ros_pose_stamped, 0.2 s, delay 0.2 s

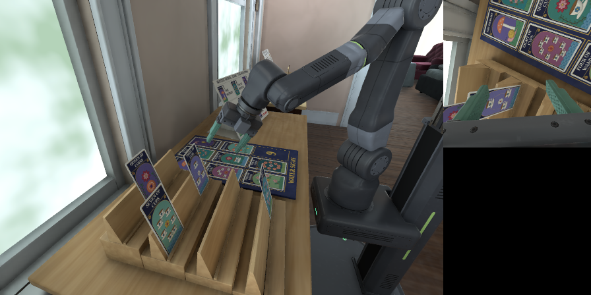R 507 162 166, 49 -2 -87, -81 -36 -45, 87. Base. Camera 375 724 467, 21 -85 -48, -97 -24 0
pose: {position: {x: 0.5070, y: 0.1621, z: 0.1658}, orientation: {x: -0.797, y: 0.547, z: -0.215, w: 0.135}}
gripper: {position: 0.0866}
base: {forward: 0.0000, left: 0.0000, turn_left: 0.000}

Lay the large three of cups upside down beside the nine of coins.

pose: {position: {x: 0.5280, y: 0.2042, z: 0.1870}, orientation: {x: -0.891, y: 0.280, z: -0.343, w: 0.097}}
base: {forward: -0.0001, left: -0.0001, turn_left: 0.000}
